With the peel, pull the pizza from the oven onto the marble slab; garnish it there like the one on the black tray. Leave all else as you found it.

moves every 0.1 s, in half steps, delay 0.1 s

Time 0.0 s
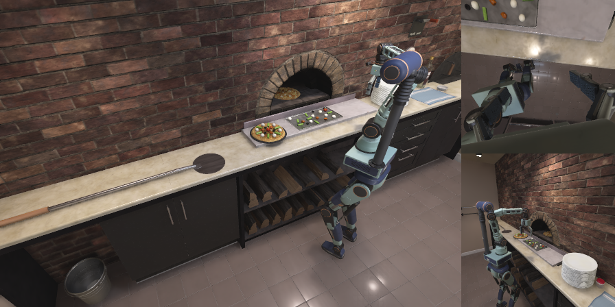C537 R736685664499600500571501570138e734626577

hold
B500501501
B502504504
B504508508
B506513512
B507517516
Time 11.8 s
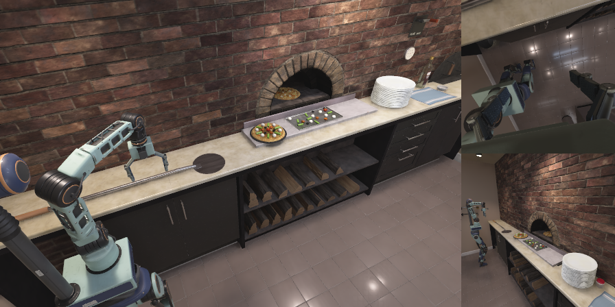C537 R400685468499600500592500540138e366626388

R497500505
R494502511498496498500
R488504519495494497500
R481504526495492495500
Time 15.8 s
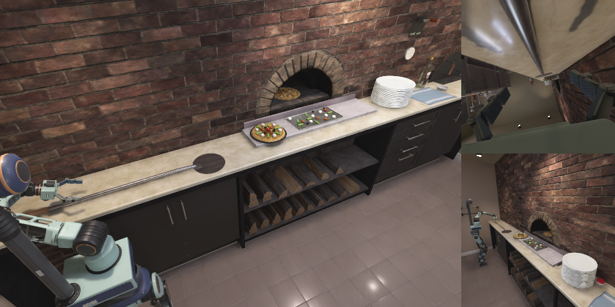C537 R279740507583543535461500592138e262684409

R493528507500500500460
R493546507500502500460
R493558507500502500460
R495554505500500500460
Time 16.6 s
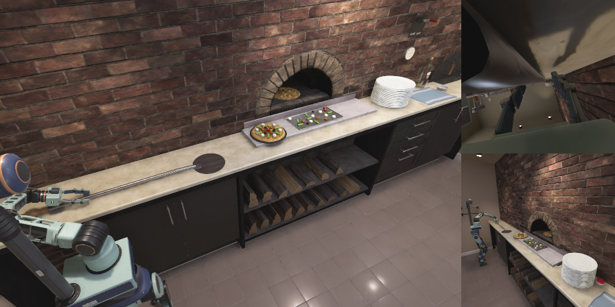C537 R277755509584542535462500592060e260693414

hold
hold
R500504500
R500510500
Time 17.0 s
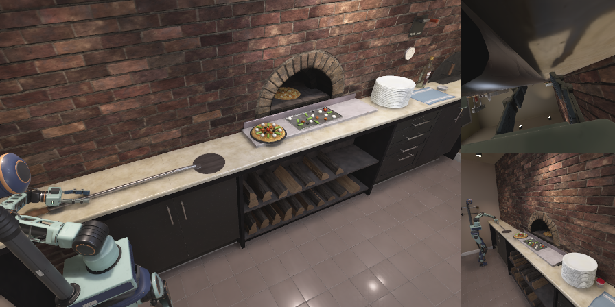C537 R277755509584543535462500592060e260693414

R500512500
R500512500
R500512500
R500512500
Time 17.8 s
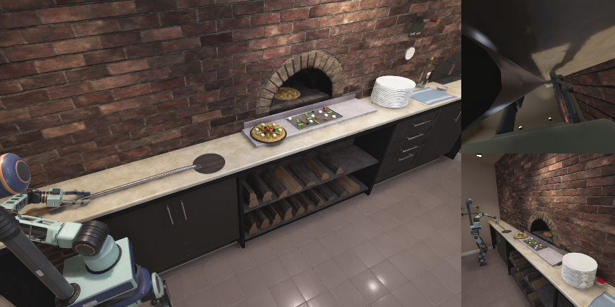C537 R277757509583543534462500592060e260694414

hold
hold
R500500500500500500460
R500500500500500500460
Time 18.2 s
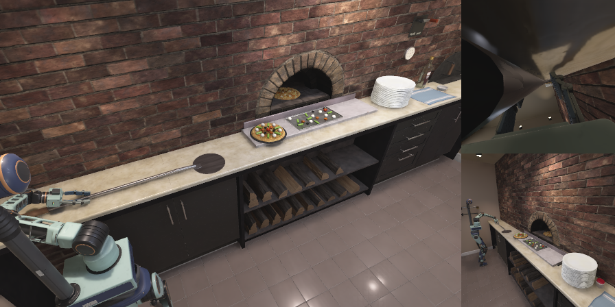C537 R277757509584543535462500592060e260694414

R500500500500500500460
R500500500500500500460
R500500500500500500460
R500500500500500500471
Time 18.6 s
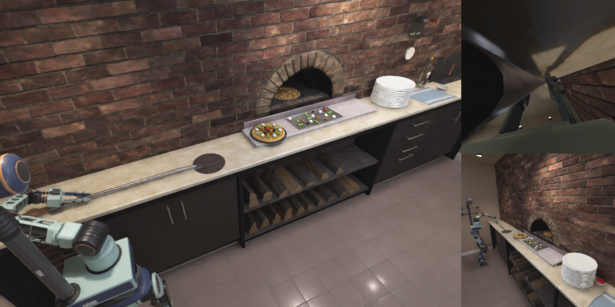C537 R277757508584543534462500592023e260694414

hold
hold
hold
hold
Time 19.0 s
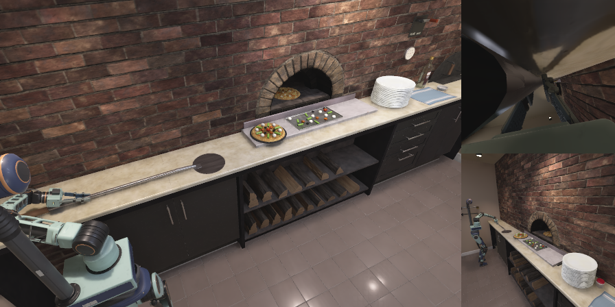C537 R277757508584543534462500592021e260694414

R498488502
R498474500
R496452499
R493438497
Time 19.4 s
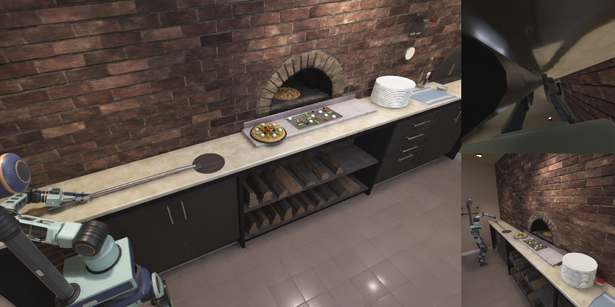C537 R276754509583544534462500592021e261690414

R482420493
R471414489503500495500e507478493
R456414486e503490495
R447422482
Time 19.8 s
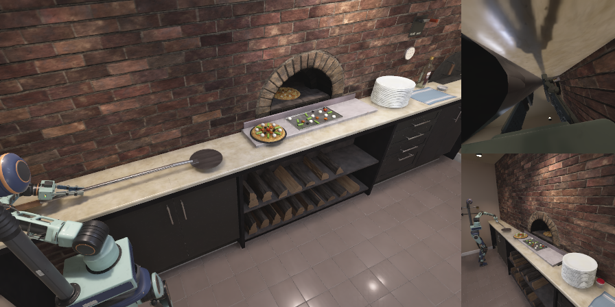C537 R272738507583544534462500593021e262684413

R441428481503496495500
R443438481
R450450484502496498500
R461462488
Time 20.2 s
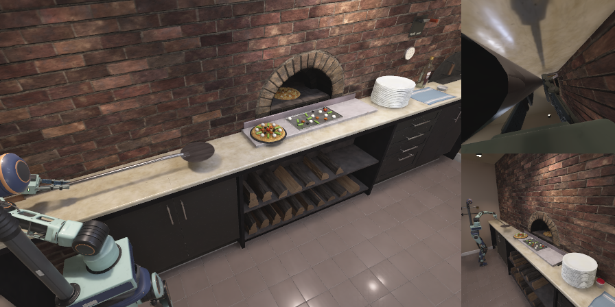C537 R259724503583544535461500592021e263684417

R472472491
R483480495
R491488498
R498494498
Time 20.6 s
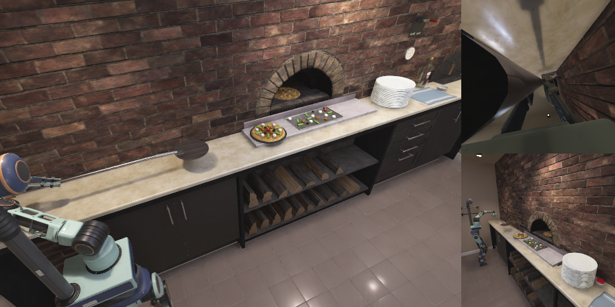C537 R254719502582544535461500592021e263685419

hold
hold
R500496498503500495500
B499498503
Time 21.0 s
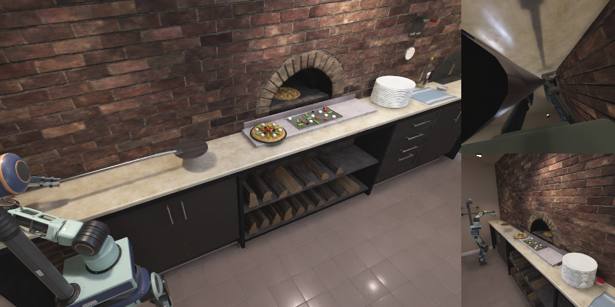C537 R254719502582544536460500592021e263685419

B496495507
B492491513
B489487518
B487483522
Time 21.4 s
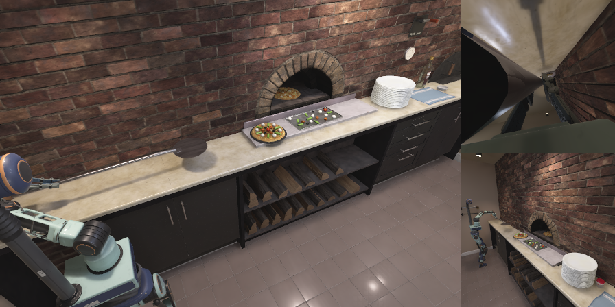C537 R254719498582543538458500591021e267685415

B485479527
R502494500501500496500 B483475532
B481473536
R502496500 B478471539
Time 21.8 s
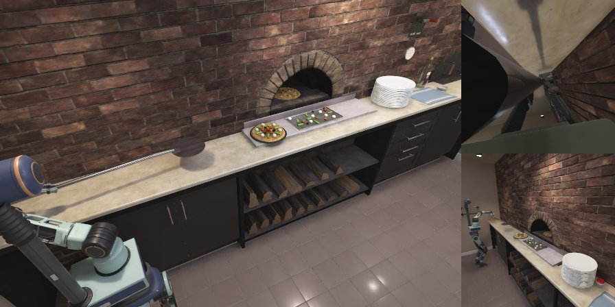C537 R257719487578543545450500587021e278685405

B476468542
B475465545
B474464548
B473463550
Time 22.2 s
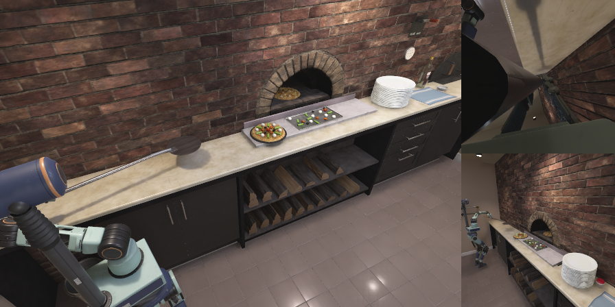C537 R264719470572543555439500579021e296685391

B472461551
B472460552
B472460552
B472461552
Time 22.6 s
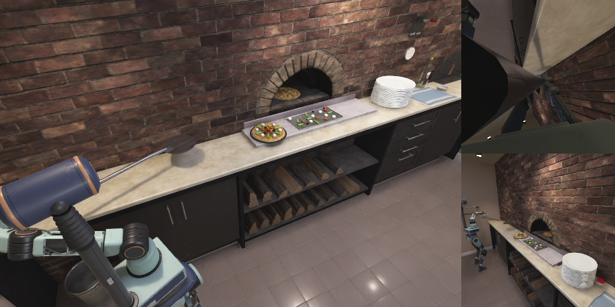C537 R275719452562543566427500568021e319685379

B472461552
B473462550
R502496500 B474463548
B475465546
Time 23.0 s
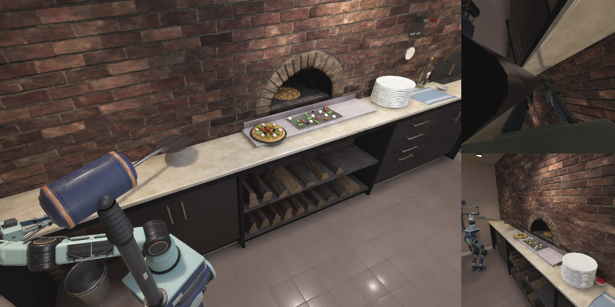C537 R288719436551543575417500556021e342685370

B476467544
B478469541
B480472536
B482475533
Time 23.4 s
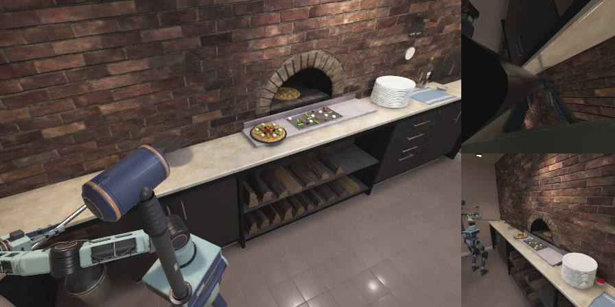C537 R301719424541543580411500545021e363685366

B484479529
B487483524
B489486519
B492490514
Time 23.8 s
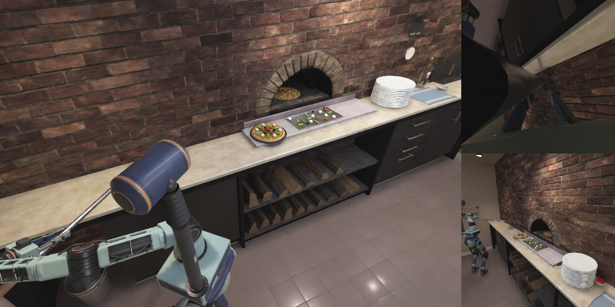C537 R310719417534543583407500538021e375685365

B495493509
B497497504
B495499505
B488499513
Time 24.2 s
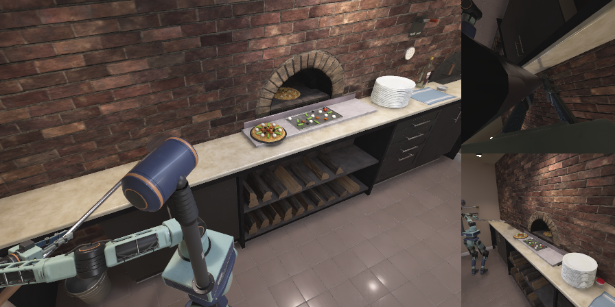C537 R312719416533543584407500536021e378685365

R504494497504498499500 B478497524
B469495534
B460493543
B453491551
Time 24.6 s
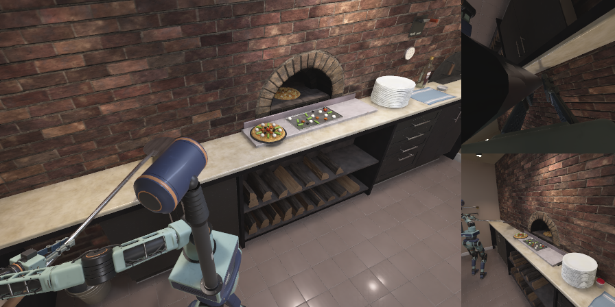C537 R323719402525543587404500528021e396685355

B446490559
B441489565
B438488568
B435487571
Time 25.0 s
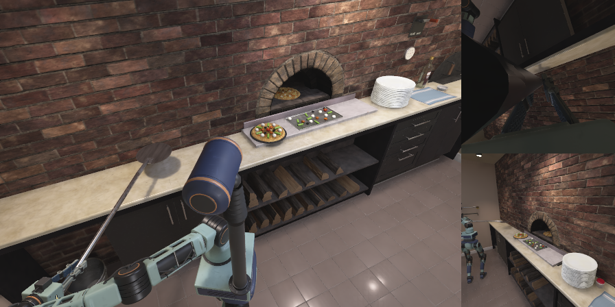C537 R352719374509543590400500509021e434685341

B433486573
B433486574
B435486573
B438488569
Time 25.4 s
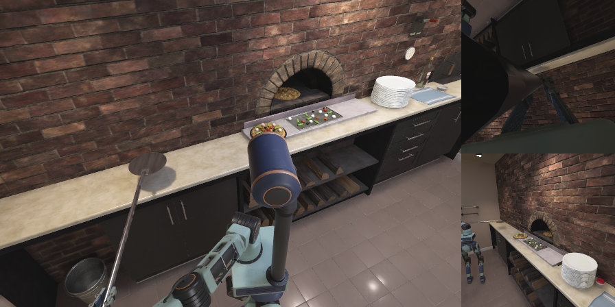C537 R393719349488543589401500487021e480685335

B441489565
B446490559
B452491553
B459492545
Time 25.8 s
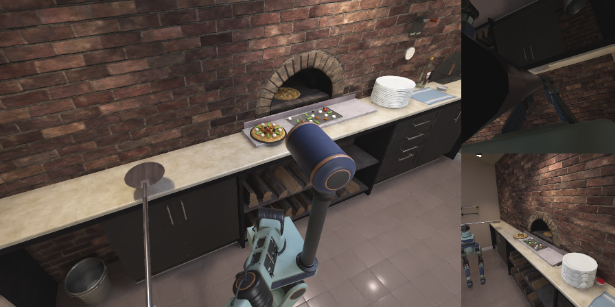C537 R431719335471543585405500468021e519685337

B468494535
R498496500504502499500 B477496526
B486498516
hold
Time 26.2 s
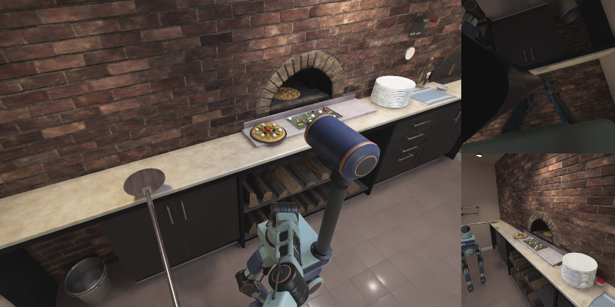C537 R452719331463543582409501459021e535685341

B498500501
B495500500
B490499500
B486498500
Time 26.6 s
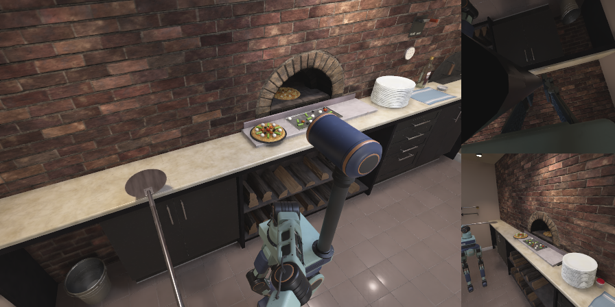C537 R454719331464543582409501459021e536686342

R502496502503498504500 B483498500
B480497500
B476496500
B473496500
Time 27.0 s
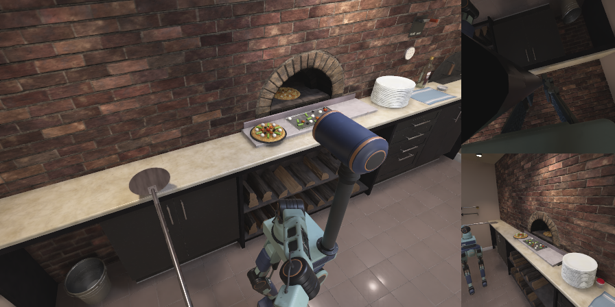C537 R461719336462543582409500458021e545685347

R502494502 B470496500
B466496500
B462495500
B459494500
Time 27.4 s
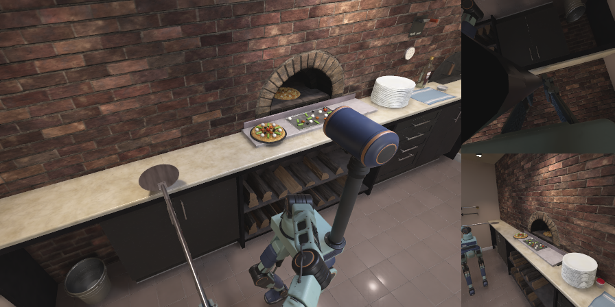C537 R473719343463543582409500459021e557685355

B457493500
B454493499
B451493499
B448493500
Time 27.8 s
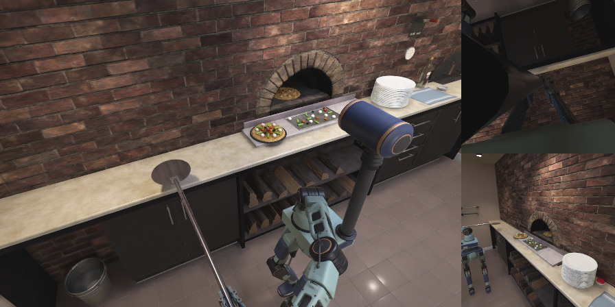C537 R489719354463543582409500459021e574685366

B446493500
B443492500
B441492500
B439491500
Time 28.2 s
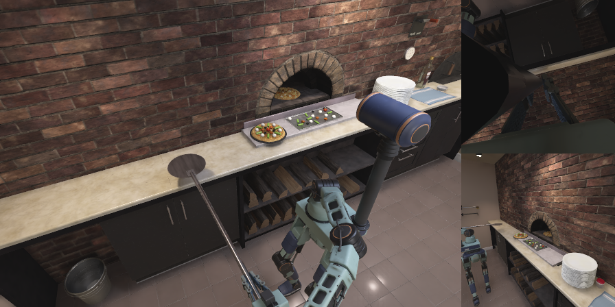C537 R510719367463543582409500458021e595685379

B437491500
B435491500
B432491500
B431490500
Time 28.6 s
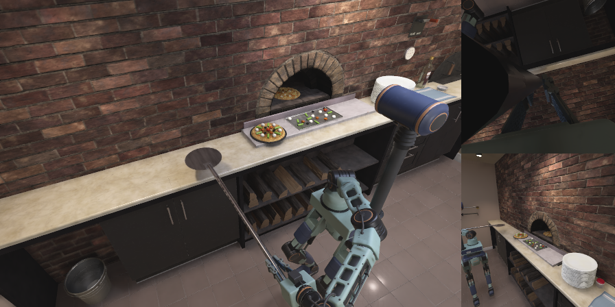C537 R534719382463543582409500459021e619685394

B430490499
B429490499
B428490500
B426489500
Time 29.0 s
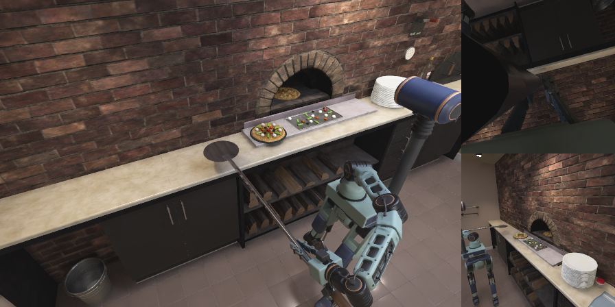C537 R560719399463543582409500459021e646685411

B427489500
B426490500
B425490500
B426490500
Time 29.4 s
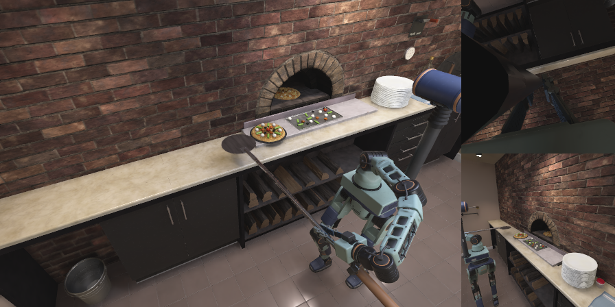C537 R588719417463543582409500459021e674685429

B426489500
B425489499
B425489499
B426490500
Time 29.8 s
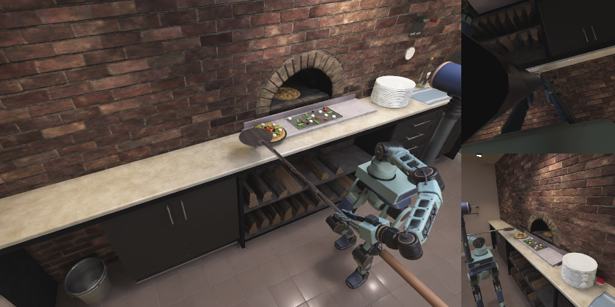C537 R616719434463543582409500459021e702685447

B427490500
B427490500
B429490500
B429490500
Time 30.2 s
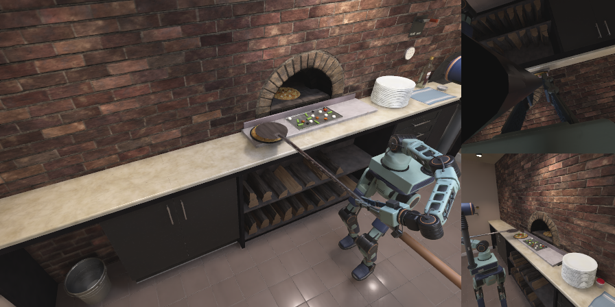C537 R644719452463543582409500459021e729685464

B431490500
B433490500
B434491499
B437491499
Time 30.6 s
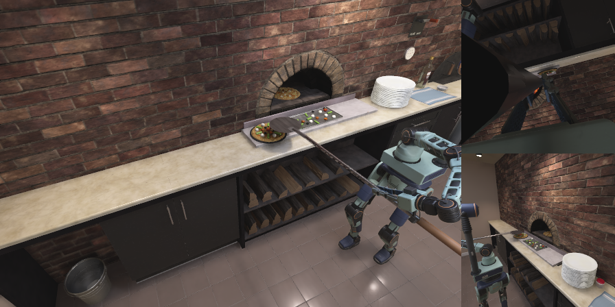C537 R669719468463543582409500459021e755685480

B439491500
B441492500
B442492500
B445492500
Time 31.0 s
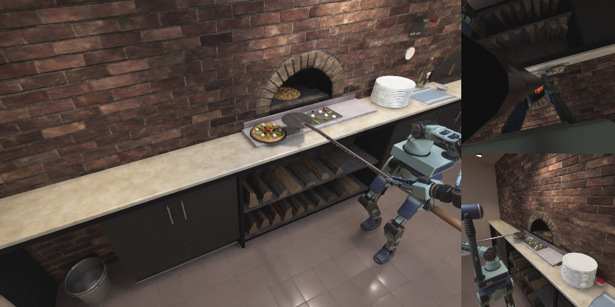C537 R692719482463543582409500459021e777685494

B448492500
B450493500
B454494500
B457494500
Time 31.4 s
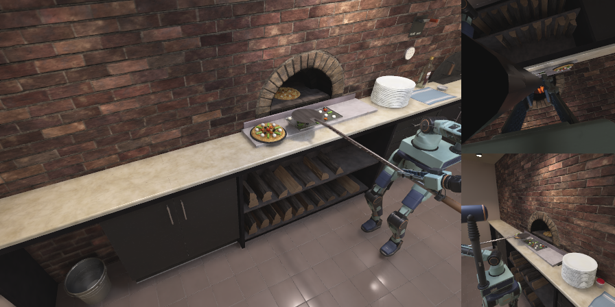C537 R712719495463543582409500459021e796685506

B459494500
B462495500
B466495500
B469496500
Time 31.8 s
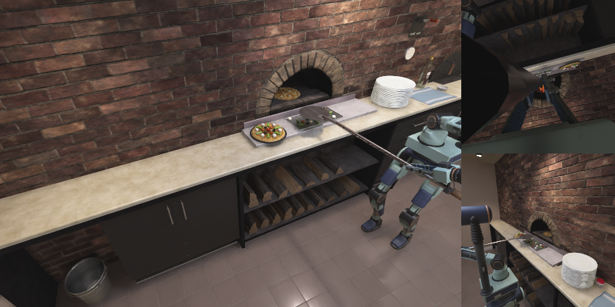C537 R726719504463543582409500459021e810685515

B473496499
B476497499
B479497500
B483497500
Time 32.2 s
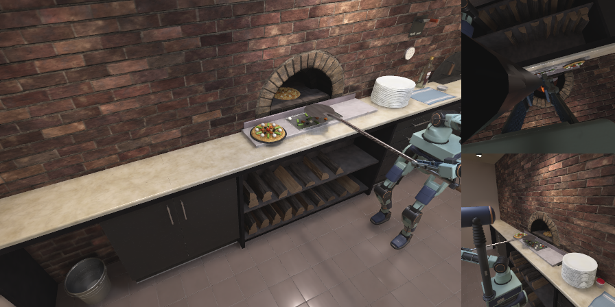C537 R736719510463543582409500459021e819685520

B486498500
B490499500
B494499500
hold
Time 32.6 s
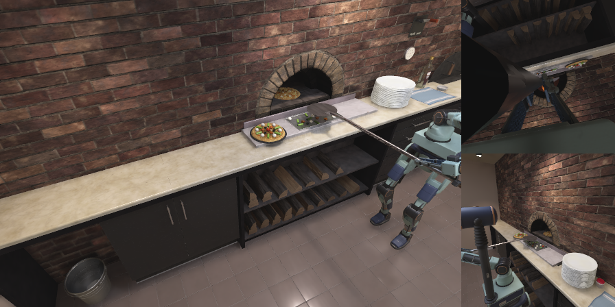C537 R741719513463543582409500459021e824685523

hold
hold
hold
hold
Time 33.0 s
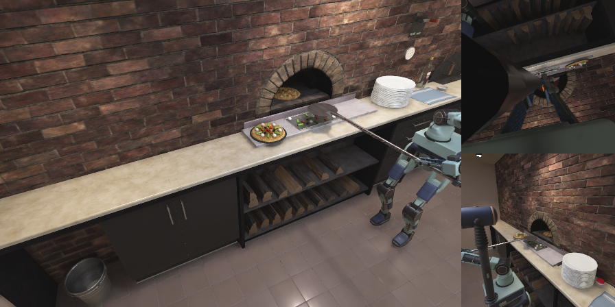C537 R741719513463543582409500459021e823685523

hold
R492496510
R482494520
R468492533
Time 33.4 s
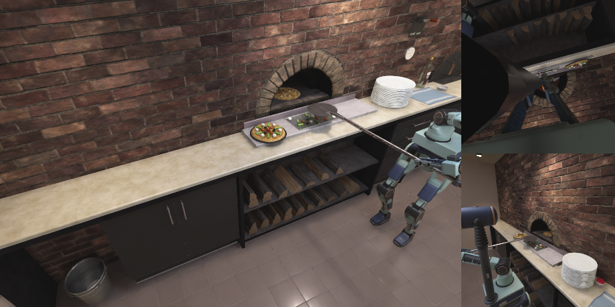C537 R740719514463543582409500459021e824684524

R459492539502502502500
R454492544
R452492546
R454492546
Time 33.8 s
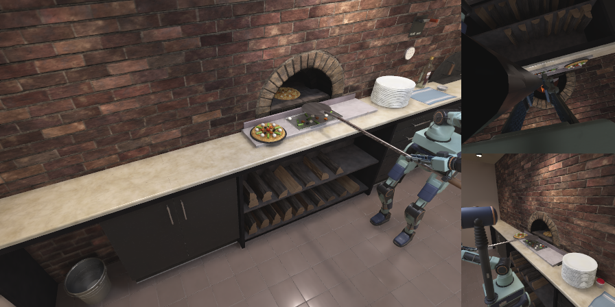C537 R730719523463544582409500459021e821680525

R459492541
R462492536502504502500
R464492534e479502506
R468492531e482504504
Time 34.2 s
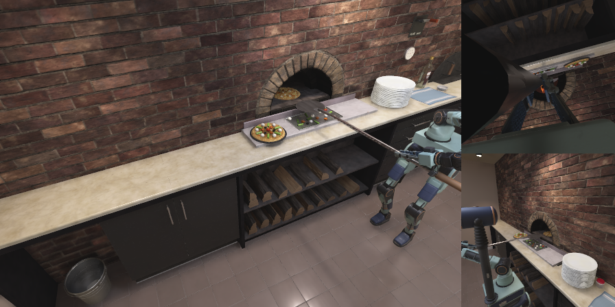C537 R721718532464545582408500460021e816678527

R471492528e488502502
R475492528e491500504
R479494527502502502500e489500504
R482494524500502500500e489498504
